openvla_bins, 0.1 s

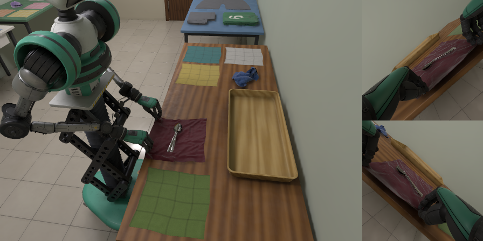R -163 126 1176, 34 70 63, 94 -27 -21, 0, tips 15 43 123, 21 55 125, 4 54 124, -13 51 121, -28 53 109. L -136 -16 1335, 35 77 54, -88 8 47, 0, tips 11 -48 124, 22 -48 125, 2 -55 127, -13 -47 122, -28 -49 109. Base. Camera 1680, -3 -75 -66

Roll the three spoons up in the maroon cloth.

128 128 128 128 128 128 0 128 129 127 128 128 128 128 128 128 128 128 128 128 128 128 128 128 128 128 128 128 0 128 128 128 128 128 128 128 128 128 128 128 128 128 128 128 128 128 128
